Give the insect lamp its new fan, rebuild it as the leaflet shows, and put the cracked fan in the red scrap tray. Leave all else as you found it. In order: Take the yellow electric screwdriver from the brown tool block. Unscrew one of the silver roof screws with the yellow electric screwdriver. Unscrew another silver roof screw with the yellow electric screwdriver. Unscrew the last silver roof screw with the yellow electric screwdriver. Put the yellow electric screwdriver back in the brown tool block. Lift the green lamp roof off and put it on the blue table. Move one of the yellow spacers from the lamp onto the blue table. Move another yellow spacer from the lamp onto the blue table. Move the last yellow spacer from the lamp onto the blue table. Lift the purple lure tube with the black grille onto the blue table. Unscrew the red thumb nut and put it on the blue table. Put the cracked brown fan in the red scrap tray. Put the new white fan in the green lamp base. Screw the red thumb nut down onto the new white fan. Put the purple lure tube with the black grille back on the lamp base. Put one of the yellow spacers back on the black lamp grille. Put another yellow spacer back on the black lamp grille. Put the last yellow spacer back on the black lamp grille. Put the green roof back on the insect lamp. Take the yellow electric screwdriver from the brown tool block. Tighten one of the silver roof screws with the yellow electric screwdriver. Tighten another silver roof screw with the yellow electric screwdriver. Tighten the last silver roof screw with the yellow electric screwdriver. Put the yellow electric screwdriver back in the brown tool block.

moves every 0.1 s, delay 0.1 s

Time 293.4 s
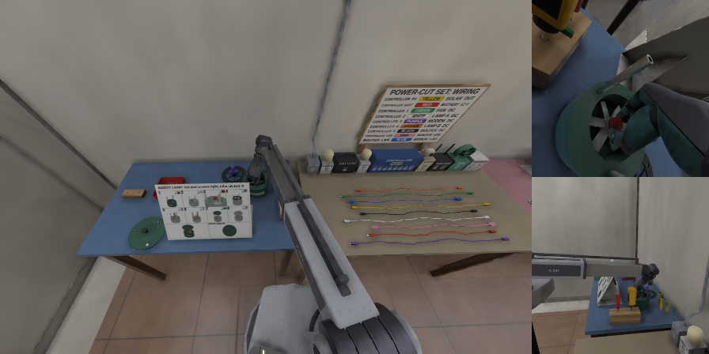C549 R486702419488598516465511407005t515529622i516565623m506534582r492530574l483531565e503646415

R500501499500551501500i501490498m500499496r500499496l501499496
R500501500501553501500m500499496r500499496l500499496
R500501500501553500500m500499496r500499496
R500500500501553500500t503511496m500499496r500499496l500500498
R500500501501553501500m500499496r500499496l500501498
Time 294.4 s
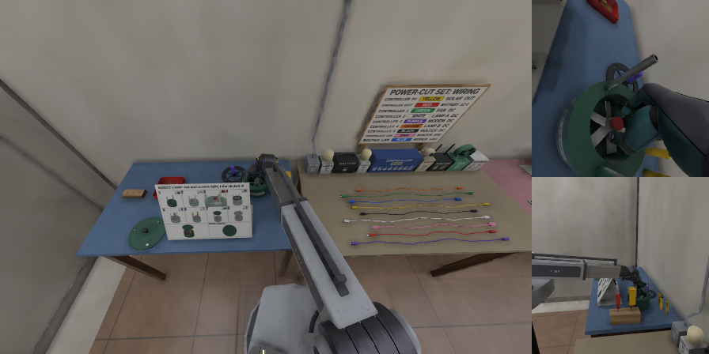C549 R486702420519598505423511563004t515530621i516564623m507532571r492528565l483531557e508645380

R501501501502553499500
R501500501501549499500
R501500500501531499500
R501500500501512499500
hold
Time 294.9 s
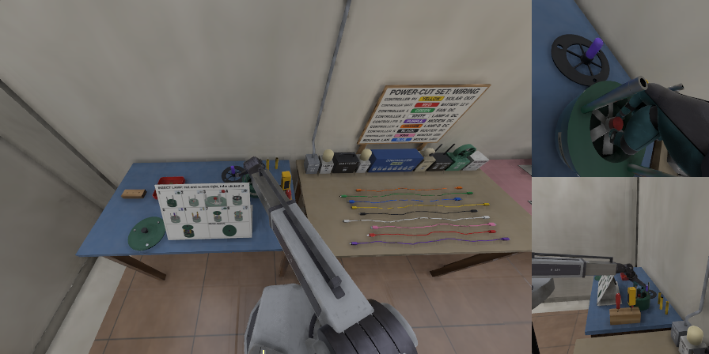C549 R486702420518598492487510599004t515529621i516564623m507533570r492529564l483531557e494645374

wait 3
Rt501505499i500495499
Rt500499500i500499500r500499500
Ri500501500r500499500
Rr500500499
Rt500499500i500501500r500501500
Ri500501500
Rt500495500i500505500m500500501
Rt500492500i499511500m500502505r499500503l499501504
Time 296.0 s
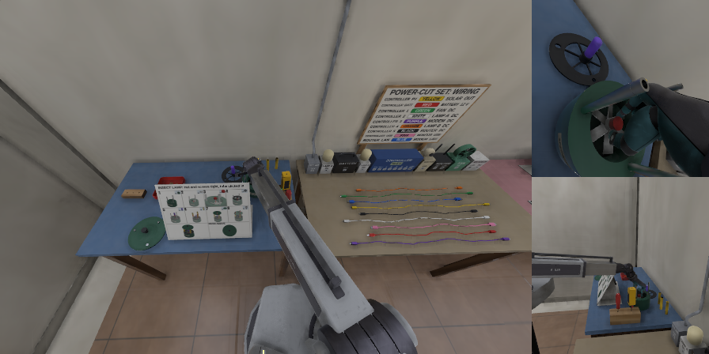C549 R486702420519598492488510599009t515526621i516568623m507533570r492529565l483531557e493645374

Ri499509500m500501510l499500506
Ri500504500m500502512r499501509l500500510
Rl500500506
Rm500502504r500502506l500501504
R500500499500488500500m500501503r500501503l500501502
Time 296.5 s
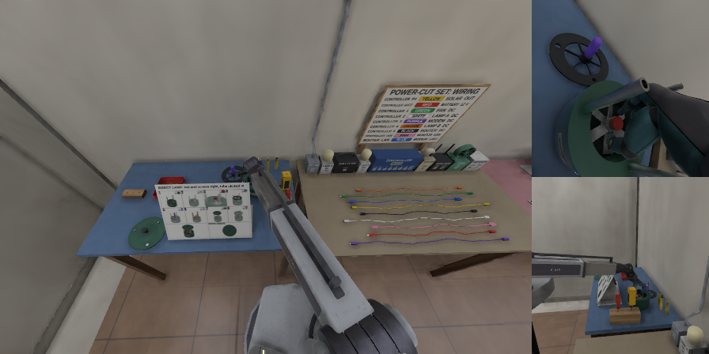C549 R486702420519598492488510599021t515520621i515576623m507535583r491530574l482531566e493645374

R500500499500468500500m500501503r500501503l500501504
R501500498499453500500
R501500499499448501500m499501502l500500503
R502500499500447501500
R502500499500447501500m500500501
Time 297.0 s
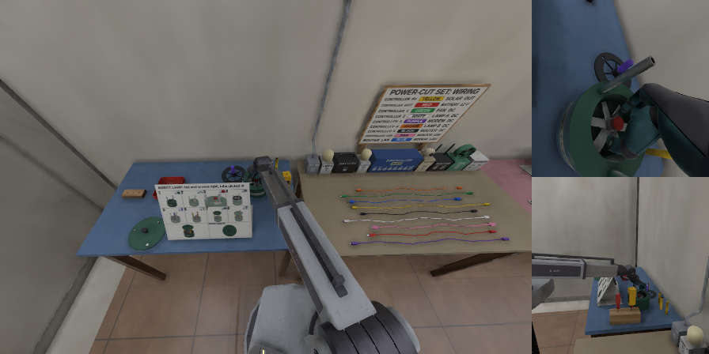C549 R486702419520598507421512561022t515519621i516575623m506536586r491531578l482532570e507645378

R502500499499448501500
R501500500499447502500
R502500500499447502500
R502500500499447501500
R502500500499448500500
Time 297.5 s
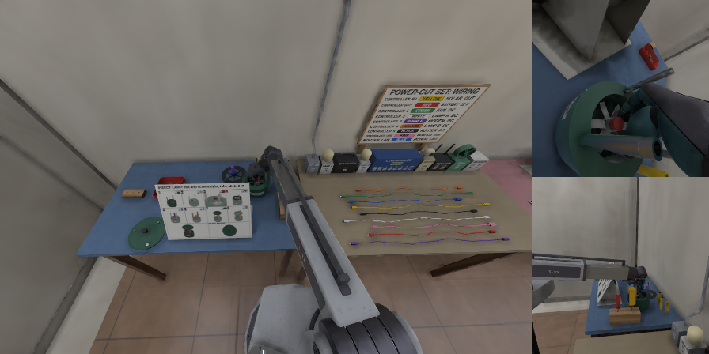C549 R486702419507598520403511479022t515519621i516575623m506536587r491531578l482532571e514645392

R502500501499448500500
R502500501498447500500
R502500501498447500500
R501500501499459500500t500503501i499493500
R501500500499480499500t500504501i499492500
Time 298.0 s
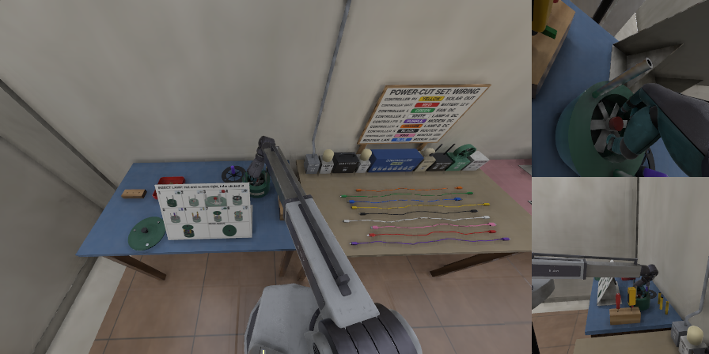C549 R486702419487598517461511409021t515519621i515575623m506536587r491531578l482532571e507646412

R501500500499494499500t500504500i500492499
R500500500t500505500i501493499
R500500500t500505500
Rt500504500i500504501
Rt500505500
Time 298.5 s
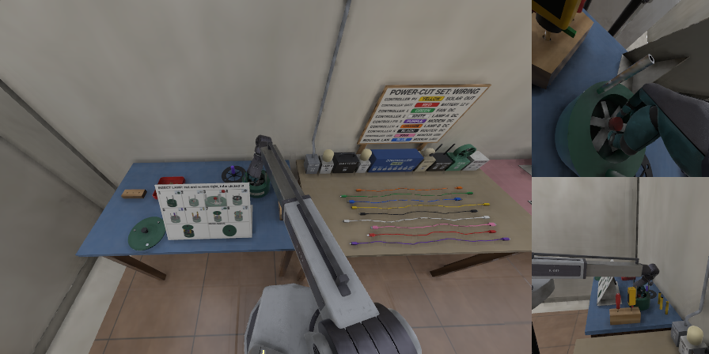C549 R486702419486598515471510405010t515526622i515565622m506536587r491531578l482532571e503646415

Rt500505500
Rt500502500
Rt500504498i500493499m500500499r500500499l501500500
Rt501509497i501488498m500499496r500499496l501500497
Rt501512496i502486498m500498496l502499496
Rm500498496r500499496
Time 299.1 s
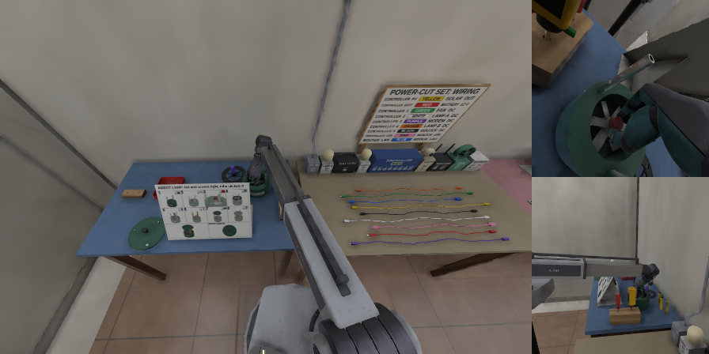C549 R486702419487598515471510405006t515529622i515565622m507536585r492531576l482532569e503646415

Rt501512496m500498496r500499496l502499496
R500500500500512500500i501491498m500498496r500499496l501499496
R500500500500532500500m500499496r500499496l501499496
R500500499501547500500m500499496r500499496l501500496
R500500499501552500500m500499496r500499496l501500497
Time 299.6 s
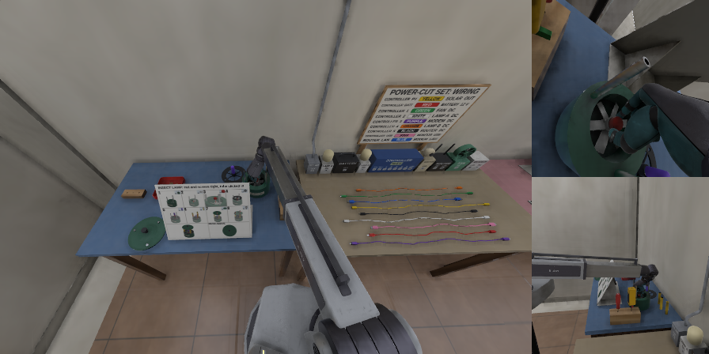C549 R486702419492598518443510418004t516530622i516564623m507533578r492529571l483530562e506646412

R500500500501552501500m500499496r500499496l501500497
R499500500501552501500m500499496r500499496l500500498
R499500501501553500500
R500500501501553500500m500500497r500500497l500501499
R500500501501552500500
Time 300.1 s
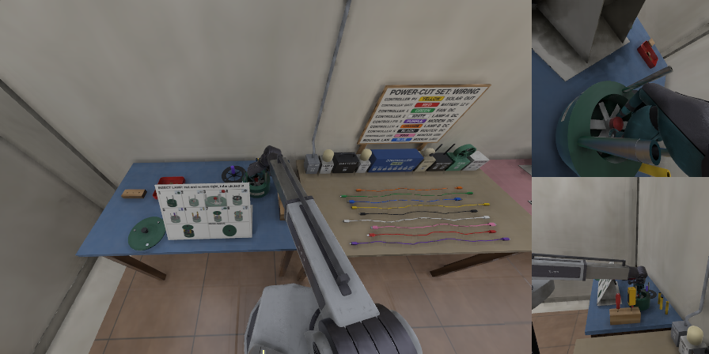C549 R486702419511598516401511501003t515530622i516564623m507532573r492528567l483530558e513645393

R501500501501552500500
R501501501502552500500m500501498r500501498
R501501501502552499500
R501500501501552499500
R501500501501552499500
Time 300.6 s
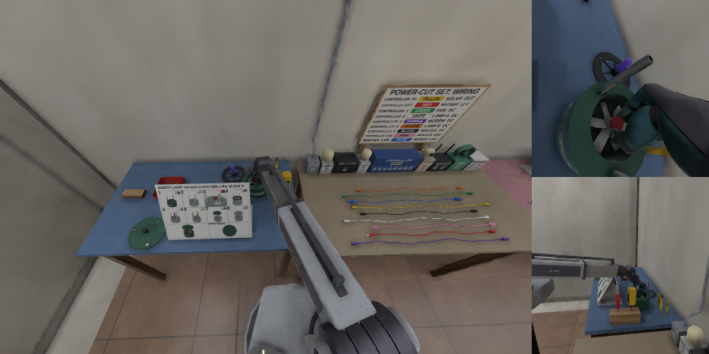C549 R486702419519598500444511582004t515530621i516565623m507533570r492529565l483531557e504645376

R501500501501541499500
R501500501501521499500
hold
hold
hold
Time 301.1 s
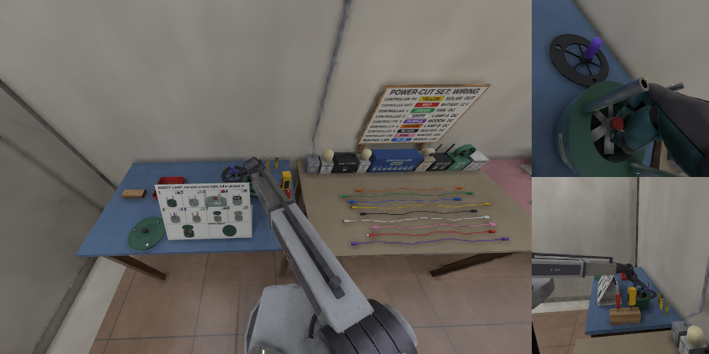C549 R486702420518598492488510599004t515530621i516565623m507533570r492529565l483531557e493645374

hold
Rt502508498i501492499
Rt500503499i500497499
Rt500499500i500501500r500501500
Rr500500499
Ri500501500r500499500
Rt500499500i500501500r500499500
Rt500497500i500503500
Rt500493500i500508500m500500504r500500503l500500503
Rt500492500i499509500m500501506l499500505
Rm500502511r499502506l499501509
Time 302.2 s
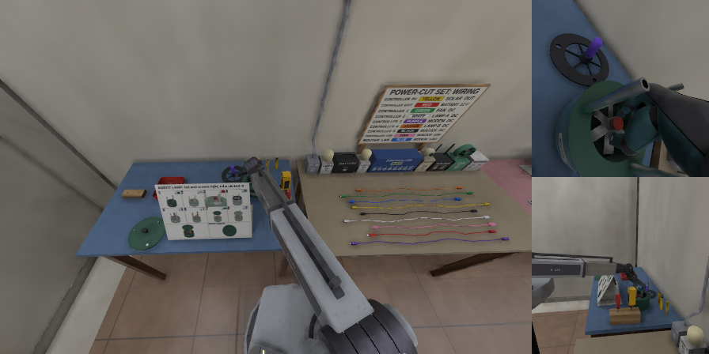C549 R486702420518598492488510599014t515524622i516572623m507533572r493528567l483531559e493645374

Ri500502500m500501505r499502506l500501506
Rm500500507r499501505
Rm500501506r500501504l500501502
Rr500501503l500501502
Rr500501503l500501502
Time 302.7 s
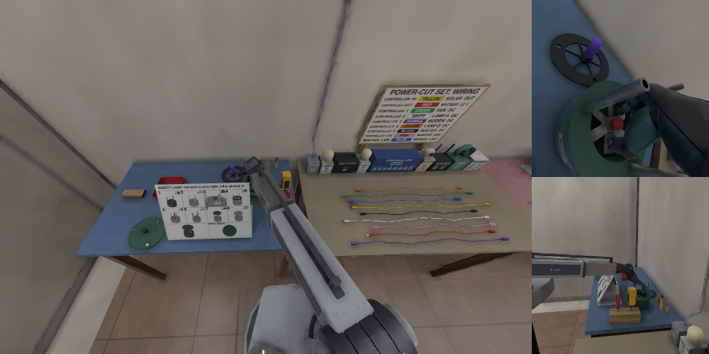C549 R486702420518598492488511599020t515520622i515575623m507534583r492530575l482532566e493645374

Rm499501502l500500504
Rm499501502
hold
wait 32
R501500500500497500500
R501500500500482500500
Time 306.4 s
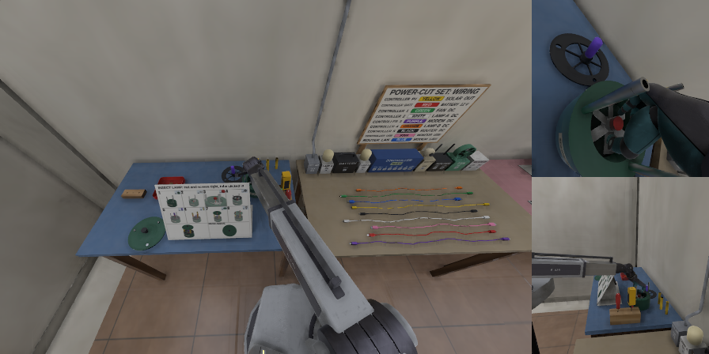C549 R486702420518598492487511599021t515520622i515575623m506536587r492531578l482532570e493645374

R501500499500466500500
R501500499500459500500
R501500499500457500500
R501500499500457501500
R501500499500459501500t500501500i499493499
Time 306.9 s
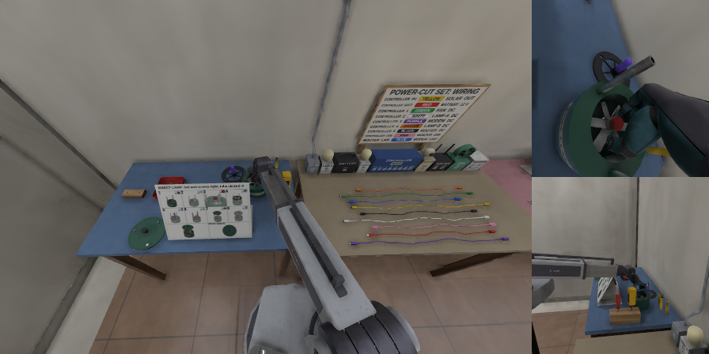C549 R486702419520598506425511566021t515520622i515575623m506536587r492531578l482532570e506645377

R501500500500474501500t500504500i500489499
Ri500492499
R501500500499498501500t500504500i500497500
Rt500504500
Rt500504500i500499500
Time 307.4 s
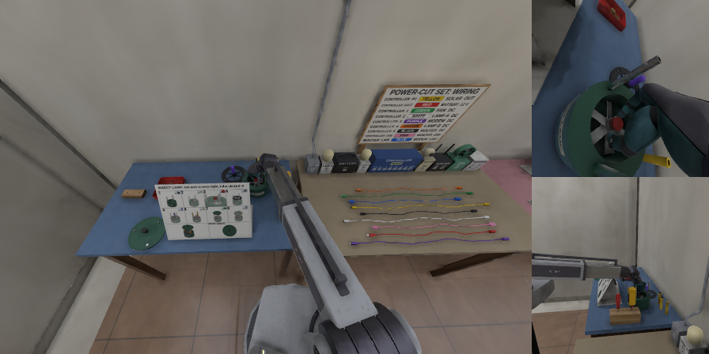C549 R486702419517598511412510546013t515524622i515566623m506536587r492531578l482532570e510645381

Rt500504500i501496499
Rt500504500
Rt500504500i500503500
Rt500504500i499505500
Rt500504499i500499500m500500499
Rt501509497i501492499m501499496r500499496l501500497
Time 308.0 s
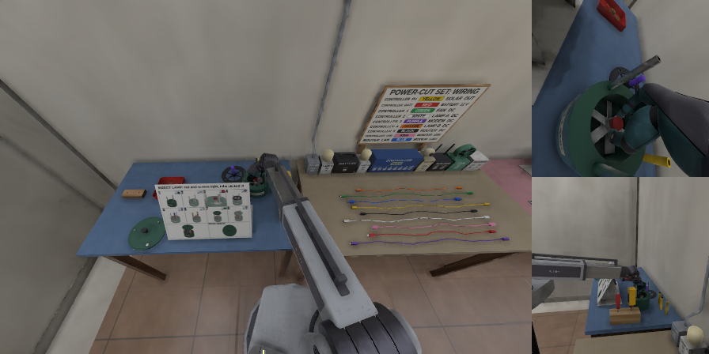C549 R486702419517598511412510546008t515529622i515568622m506536587r492531578l482532570e510645381

Rt502514495i502487498m501498496l501499496
Rt501513495m500498496r500499496l502499496
R500501500500503500500t501514495i501488497m500498496r500499496l502499496
R500501501500518500500m500498496r500499496l501500496
R500500501500534500500m500499496r500499496l501499496
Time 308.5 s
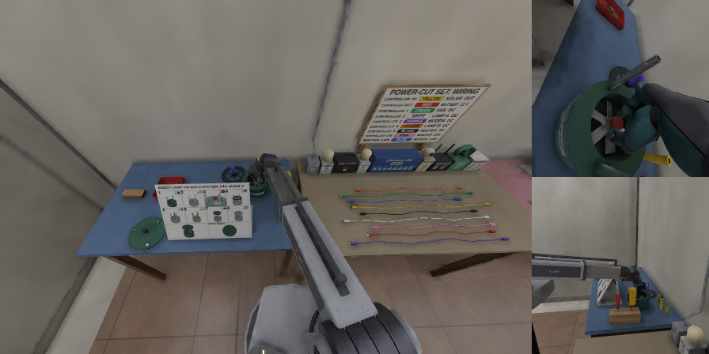C549 R486702419518598508418510556004t515531621i515565622m507533581r492530573l484531563e508645379

R500500501500542500500m500499496r500499496l501499496
R500500502501543499500m500499496r500499496l500500497
R500500501501543499500m500499496r500499496l500500498
R501500501501540500500m500499496r500499496l500501498
R501500501501526500500
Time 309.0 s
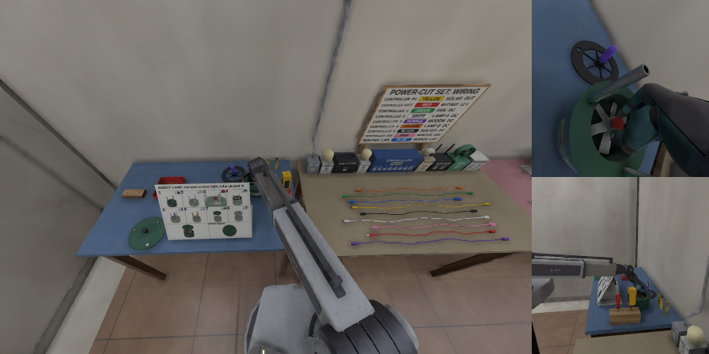C549 R486702419519598495473511596003t515531621i515565622m507532575r492528568l483530559e498645374

R501500501m500500497r500500497
R501500501500502499500
hold
Rt503514496m500500497r500501498
Rt502511497i501491499m500500498
Rt501504499i501497500m500500501r500500499
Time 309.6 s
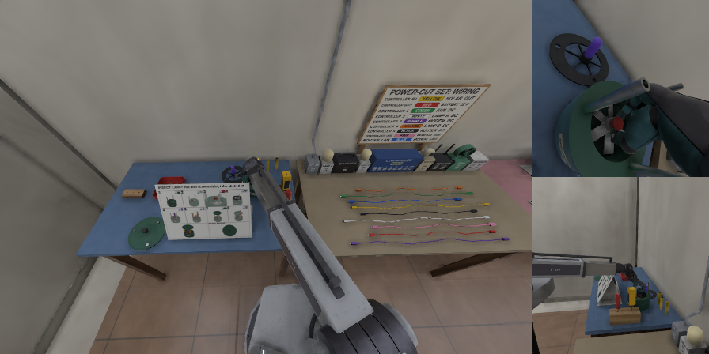C549 R486702420518598492488510599003t514531621i515565622m507532571r492528565l483531557e493645374

Rt500500499i500501500r500499501
hold
Rt500500499i500501500
Rt500499500i500501500
R501500500t500498500i500503499
Rt500492500i499508500m500501503r500501502l500500502
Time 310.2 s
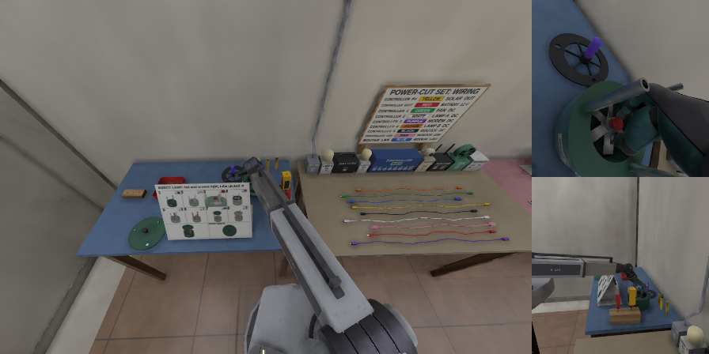C549 R486702420518598492488510599007t514528621i516567623m507532572r493528566l483531557e493645374

Ri499509500m500500506r499500503l499500505
Rt501494501m500502510r499502506l500499507
Ri500502500m500502506r499501506l499501508
Rm500501504
R501500500500497500500m499501503r500501503l500501504
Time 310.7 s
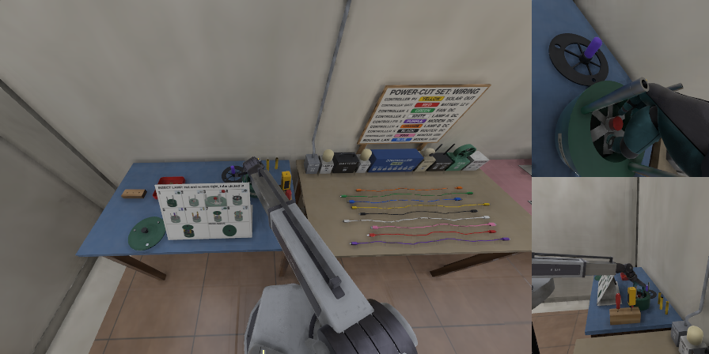C549 R486702420518598492488510599020t515519622i515575623m507534581r491529574l482531566e493645374

R500501499500482500500r500501502
R500501499499466500500m500501503r500501502l500501502
R501500499499458500500m500501503r500501502l500501502
R501500499500457501500m500501502l500501502
R502500499500457501500m500502502
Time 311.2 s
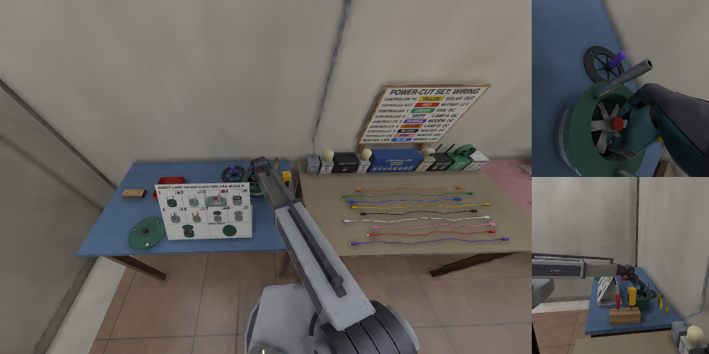C549 R486702419521598503437511576021t515519622i515575623m506535586r492531578l482532569e503645376

R502500499500459501500t500502500m500501501l500500502
R501500500500474501500t500506500i500497500
R500500500500490501500
Rt500505500i500497500
Rt500504500i500497500
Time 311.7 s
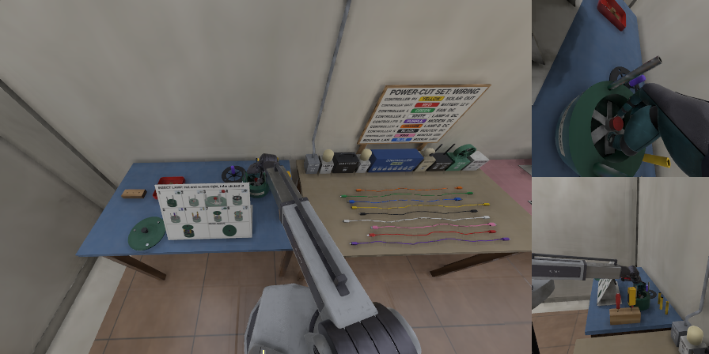C549 R486702419517598511412510546014t515525622i515573623m506536587r492531578l482532570e509645380

Rt500504500
Rt500505500i500497500
Rt500505500i500497500
Rt500500499i500497500
Ri500497500
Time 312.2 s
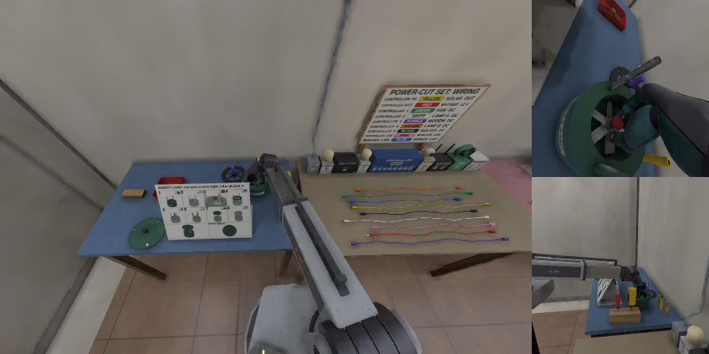C549 R486702419517598511412510546008t515529623i515568623m506536587r492531578l482532570e510645381

Ri500496500
Ri500496499
R501500501500503500500t500499500i500498500
R501500501500518500500t501505499i501495499m500500499r500500499l501500500
R501500501500534500500t501511497i502489498m500498496r500499496l501499497
